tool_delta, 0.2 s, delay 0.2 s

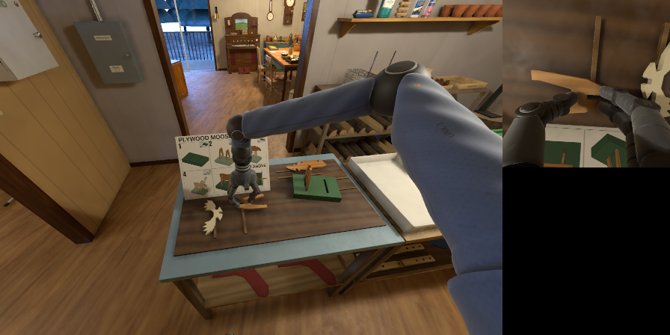R -33 651 519, 1 99 -11, -99 -1 -16, 35, tips 0 -26 176, 15 32 178, -15 32 178. Base. Head 9 41. Camera 698, 0 66 75, 100 0 0

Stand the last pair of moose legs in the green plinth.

R534483435489496500485t500525490i500479494m500480494 B500500500 E499500
